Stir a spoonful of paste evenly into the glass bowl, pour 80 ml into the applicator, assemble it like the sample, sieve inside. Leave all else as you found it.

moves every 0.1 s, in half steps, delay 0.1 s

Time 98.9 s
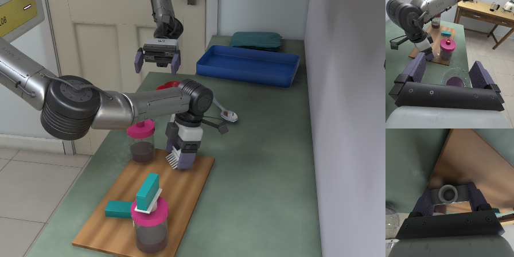C532 R490670479477597490540500409071e440605434 L474625525483526405402500518094e460573637

hold
R500482500
R500468500500498500500
R502464499500484500500
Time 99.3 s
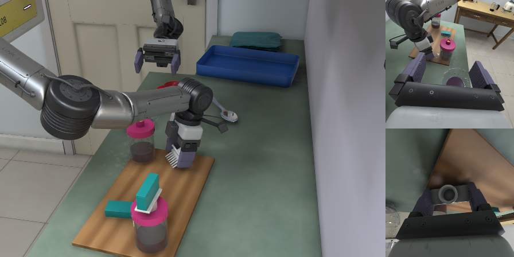C532 R490667479477597490541500409071e440605433 L474625525483526405402500518094e460573637

R502474499500466500500
R504482499500452500500
R507492498500444500500
R511496497500440500500
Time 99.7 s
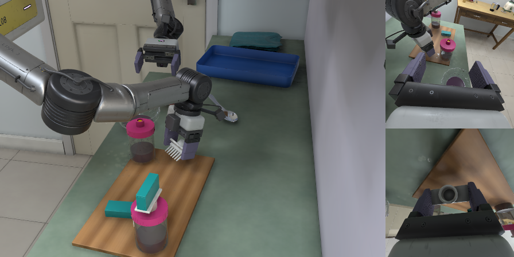C532 R491663479480597484562500422071e441601432 L474625525483526405402500518094e460573637

R513500498500440500500
R513500498499440498500
R513502498501440498500
R515504498500440500500
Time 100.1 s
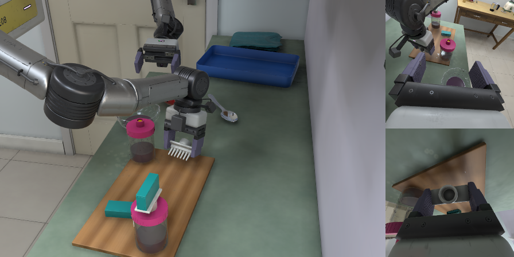C532 R494662478489597477590499455071e443598432 L474625525483526405402500518094e460573637

R515504498500440500500
R513504500500440500500
R511506499500440500500
R507512498500446500500
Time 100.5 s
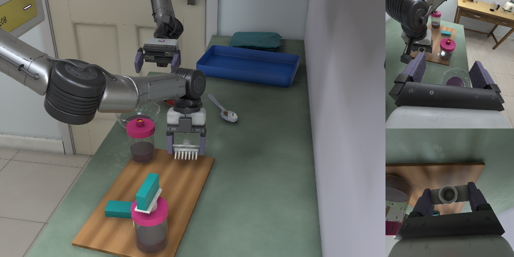C532 R496663478499597475600500497071e444595432 L474625525483526405402500518094e460573637

R506518500500454500500
R502526501500472500500
R501530502500488500511
R499520502
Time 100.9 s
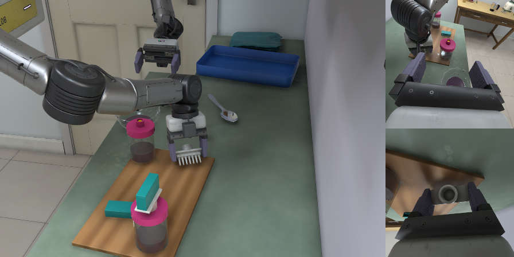C532 R497668478506597475597500524071e444595431 L474625525483526405402500518094e460573637

hold
R501500498
hold
hold
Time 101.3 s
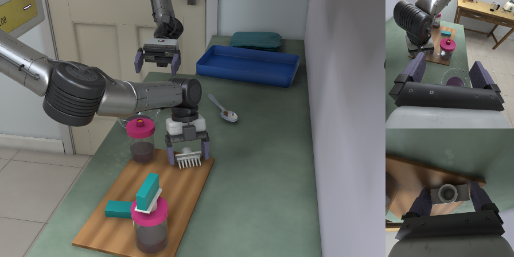C532 R498669478506597476597500525082e444596432 L474625525483526405402500518094e460573637

hold
hold
R499482504
R497464510500502500500
